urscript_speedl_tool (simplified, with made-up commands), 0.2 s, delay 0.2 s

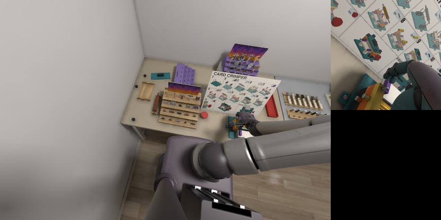R 483 771 277, 19 98 -2, 19 -2 98, 79, tips 15 0 124, 24 94 125, 7 94 125, -10 41 65, -21 39 59. Base. Camera 880, 0 90 43, 100 0 0

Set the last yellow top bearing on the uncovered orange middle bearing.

speedl(in_tool([-0.041, 0.001, -0.224, 0.00, 0.00, 0.00]), a=5)
rq_move(45)
set_thumb([0.000, 0.000, 0.000])
set_index([0.000, 0.000, 0.000])
set_middle([0.000, 0.000, 0.000])
set_ring([0.000, 0.000, 0.000])
set_little([0.000, 0.000, 0.000])
set_base([0.000, 0.000, 0.00])
